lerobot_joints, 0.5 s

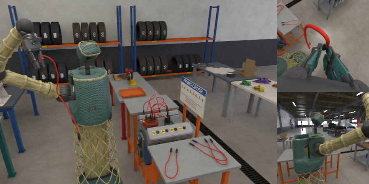R joints 143 52 90 93 -61 -102 20, 606 -272 855, 39 22 -89, 50 -86 1, 15. Torso joints 827. Base. Camera 1813 -46 1128, -89 25 -37, 28 96 -1
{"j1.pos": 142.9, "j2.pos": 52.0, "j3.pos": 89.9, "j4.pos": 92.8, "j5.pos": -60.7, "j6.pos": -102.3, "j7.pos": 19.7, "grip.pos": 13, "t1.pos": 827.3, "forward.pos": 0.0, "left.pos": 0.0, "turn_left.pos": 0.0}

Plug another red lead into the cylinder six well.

{"j1.pos": 142.9, "j2.pos": 52.0, "j3.pos": 90.0, "j4.pos": 92.8, "j5.pos": -60.6, "j6.pos": -102.2, "j7.pos": 19.8, "grip.pos": 1, "t1.pos": 827.4, "forward.pos": 8.4, "left.pos": 0.0, "turn_left.pos": 0.0}
